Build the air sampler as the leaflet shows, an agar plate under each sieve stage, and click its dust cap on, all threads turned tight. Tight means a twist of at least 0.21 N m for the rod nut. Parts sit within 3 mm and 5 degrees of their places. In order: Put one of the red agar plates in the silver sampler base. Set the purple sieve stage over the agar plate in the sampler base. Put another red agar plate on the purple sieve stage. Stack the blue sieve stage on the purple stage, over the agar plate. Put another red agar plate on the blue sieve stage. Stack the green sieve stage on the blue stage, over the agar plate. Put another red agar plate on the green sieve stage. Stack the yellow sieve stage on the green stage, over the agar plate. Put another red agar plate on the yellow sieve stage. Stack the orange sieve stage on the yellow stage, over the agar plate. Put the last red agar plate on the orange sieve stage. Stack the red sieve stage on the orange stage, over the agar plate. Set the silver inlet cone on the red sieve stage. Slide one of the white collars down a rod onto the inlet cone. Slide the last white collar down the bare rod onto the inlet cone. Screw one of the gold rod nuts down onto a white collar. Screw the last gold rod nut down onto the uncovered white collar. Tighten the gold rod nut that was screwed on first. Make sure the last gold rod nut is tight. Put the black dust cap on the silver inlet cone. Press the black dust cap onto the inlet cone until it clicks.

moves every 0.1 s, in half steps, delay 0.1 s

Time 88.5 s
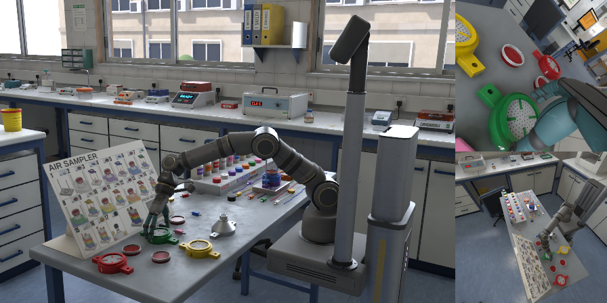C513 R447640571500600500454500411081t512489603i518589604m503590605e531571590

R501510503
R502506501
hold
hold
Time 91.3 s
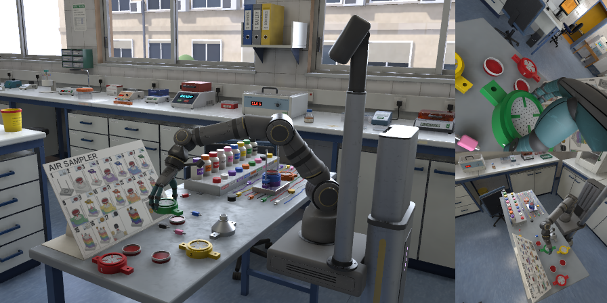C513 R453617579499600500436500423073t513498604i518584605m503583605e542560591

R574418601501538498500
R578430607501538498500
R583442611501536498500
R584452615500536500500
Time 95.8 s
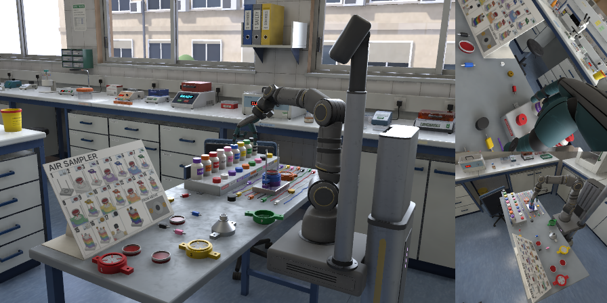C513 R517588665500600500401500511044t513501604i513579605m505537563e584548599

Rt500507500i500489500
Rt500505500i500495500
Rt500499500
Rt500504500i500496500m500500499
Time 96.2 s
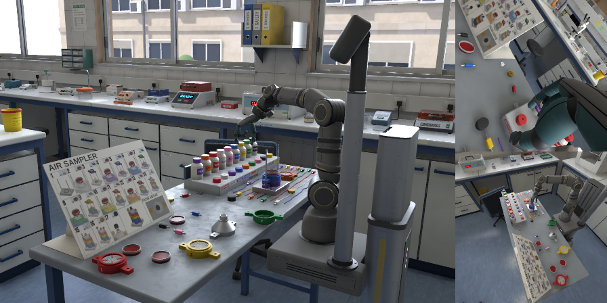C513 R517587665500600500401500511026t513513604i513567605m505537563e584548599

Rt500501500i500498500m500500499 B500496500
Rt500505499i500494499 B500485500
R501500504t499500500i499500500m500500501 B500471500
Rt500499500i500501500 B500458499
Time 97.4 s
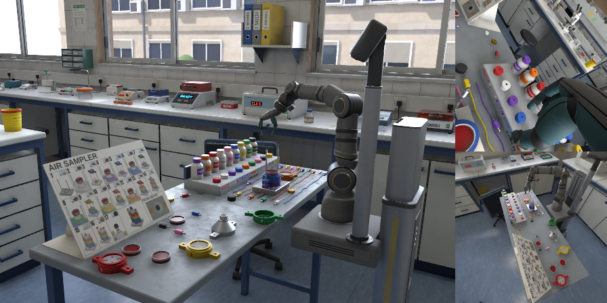C513 R546587712500600499401500511024t513514604i513565605m505537563e611548645

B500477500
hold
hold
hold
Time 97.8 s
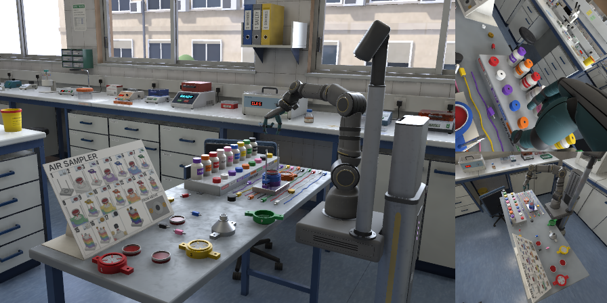C513 R548587717500600500401500511024t513514604i513565605m505537563e614548650

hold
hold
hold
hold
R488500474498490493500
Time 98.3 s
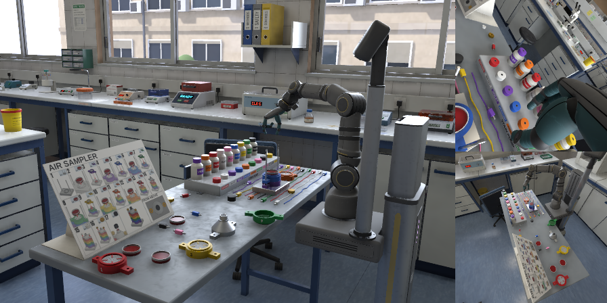C513 R548587716500600500401500511024t513514604i513565605m505537563e614548650

R474502442495480485500
R459504402491468478500
R449504377487460472500
R443508363483454470500
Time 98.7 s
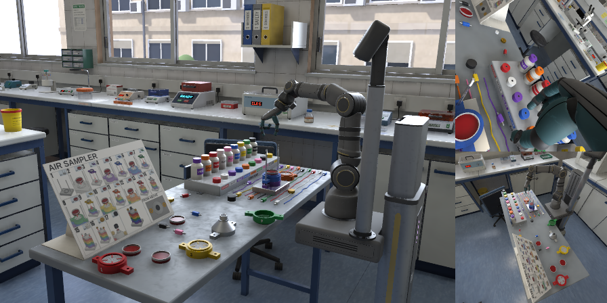C513 R545588707507600497400507501024t513514604i513565605m505537563e614548649

R440512359481452470500
R441516357477452470500
R441520357475452470500
R441528357472454471500
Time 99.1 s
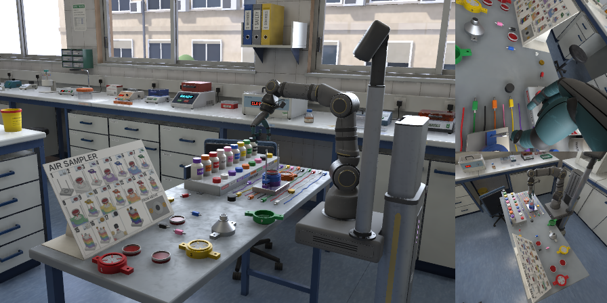C513 R534590679530595491409526466024t513514604i513565605m505537563e603548649

R442534360470456472500
R443542363467458473500
R445548365465458473500
R445560370463460474500
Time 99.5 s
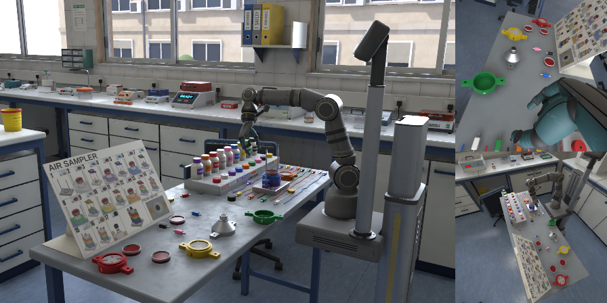C513 R524596653550585486428531438024t513514604i513565605m505537563e587552647

R448572375460462475500e394558481
R452590385459464477500
R458606398458464476500
R466624418456468475500
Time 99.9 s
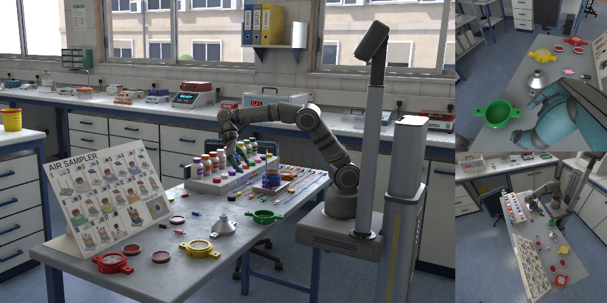C513 R516607632565574482448525418024t513514604i513565605m505537563e572561644

R474632437455470477500
R482622462460476481500
R490598481469484487500
R498560495481492493500
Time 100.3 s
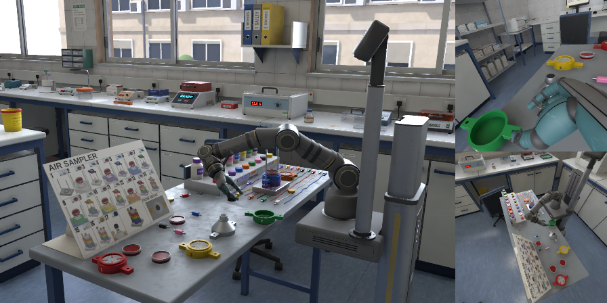C513 R510632619580556478470505405024t513514604i513565605m505537563e552585645

hold
hold
R501500503500500500500
hold
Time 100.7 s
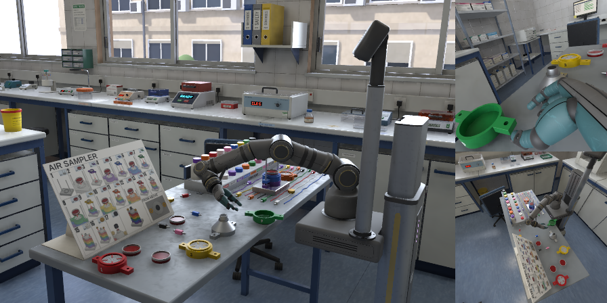C513 R510637618582553477473500404024t513514604i513565605m505537563e551589646

hold
R518508498
R534518493
R544522490e515466482
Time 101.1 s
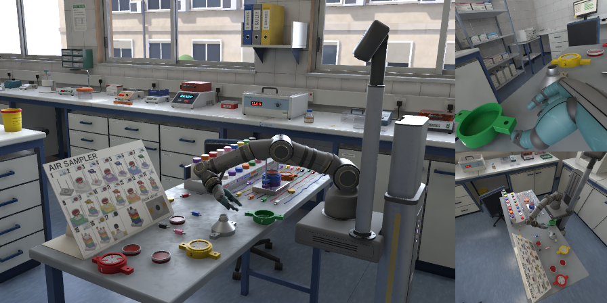C513 R512638618582553477473500404024t513514604i513565605m505537563e552586645

R539520491
R530516494
R522512497
R513506498
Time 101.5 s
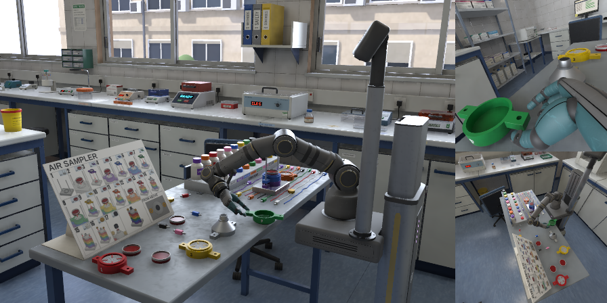C513 R518642616582553477473500404024t513514604i513565605m505537563e554582643

hold
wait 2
Rt500503500i500498500
Rt500505500i500496500
Ri500496500
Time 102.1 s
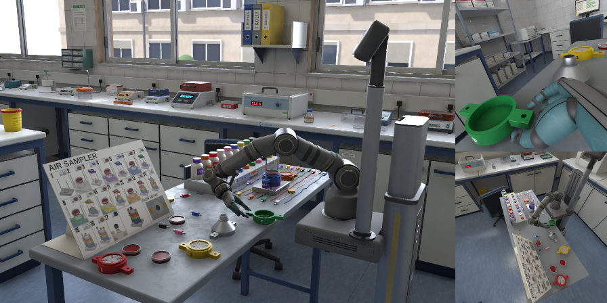C513 R519642616582553477473500404022t513515604i513564605m505537563e554582643

Rt500504500i500496500
Rt500504500i500496500
Ri500496500
Rt500504500i500496500
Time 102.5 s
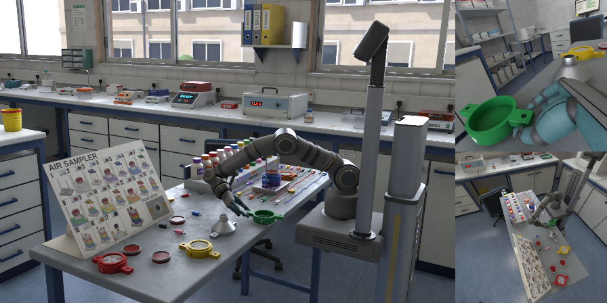C513 R519642616582553477473500404015t513520604i513559605m505537563e554582643

Rt500504500i500496500
Rt500504500i500496500
Rt500499500
Rt500504499i500496499m500500499
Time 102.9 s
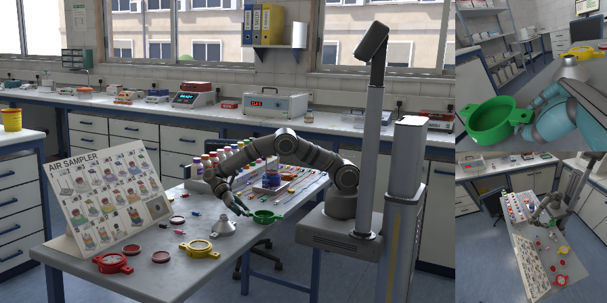C513 R519642616582553477473500404010t513523605i513556606m505537563e554582643

Rt501509497i501491497m500500497
Rt501514496i502488496
Rm500500497
Rt501513496m500500497
Ri501488496
Rm500500497
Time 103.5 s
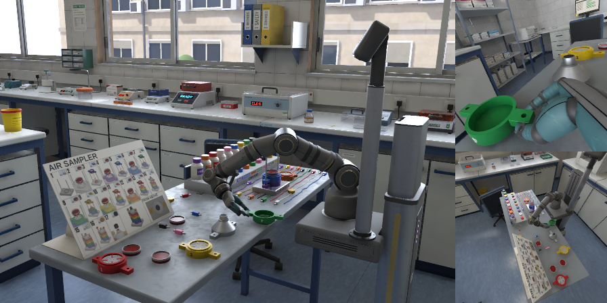C513 R519642616582553477473500404008t513525604i513554605m505537558e554582643

hold
R499498504
R497494508499502502500m500500498
R496488516499504504500
R492486527500510506500
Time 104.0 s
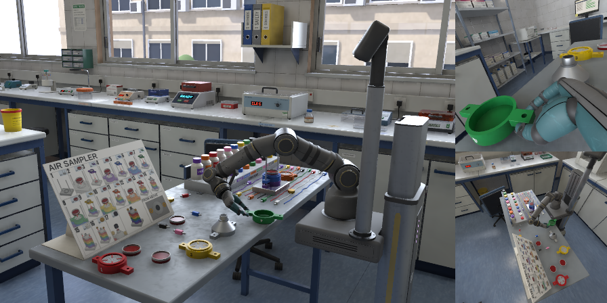C513 R519642617581554476472500404008t513525604i513554605m505537555e554581644

R489488536504514508500m500501498
R486488546505518510500
R483488551506522513500
R483486558505526515500
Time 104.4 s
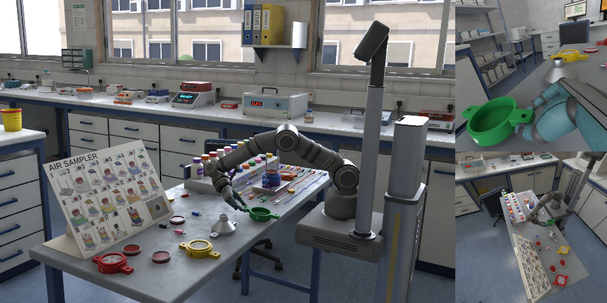C513 R517640623576558470463500407009t513525604i513554605m505538553e556579646

R483484564507528515500
R484482567508530518500
R484482567510532519500
R485482565513532517500
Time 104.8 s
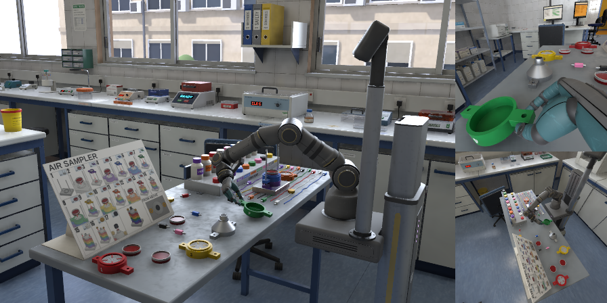C513 R513637635561568459445499416009t513525604i513554605m505538553e561572651

R488482562515532518500
R490482558515530516500
R491480554515530516500
R492482550517530517500
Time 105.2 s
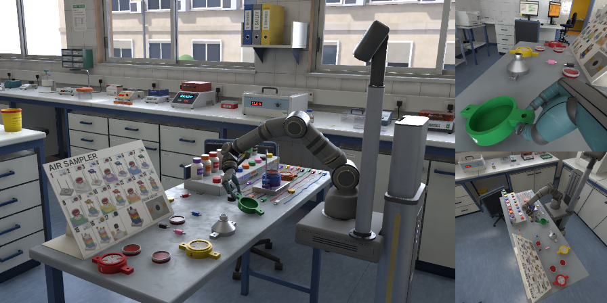C513 R510635644547577456431500427009t513525604i513554605m505538553e566567653

R493480549519530518500
R494480545520530516500
R495476543520528516500
R497474537522528514500
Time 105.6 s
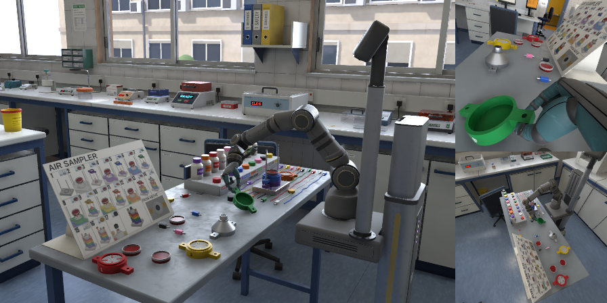C513 R508632653530586458419500442009t513525604i513554605m505538553e573561653

R497474533524528515500
R497474526525526513500
R496474522527526514500
R498474518528524512500
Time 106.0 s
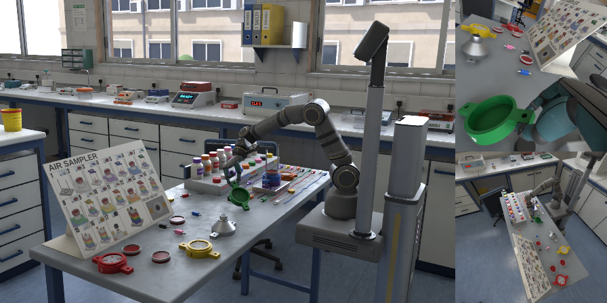C513 R507628659516593468410500457009t513525604i513554605m505538553e582555650

R497474514529524513500
R497476508530522511500
R497478501531520509500
R499478497533518508500
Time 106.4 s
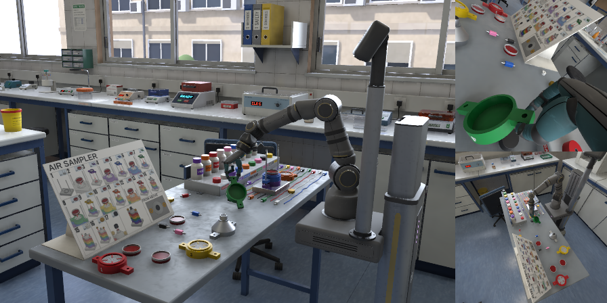C513 R507623661504599486404500472009t513525604i513554605m505538553e595550647

R498480493533516508500
R498482489533514508500
R498484482533512508500
R499486480531508507500
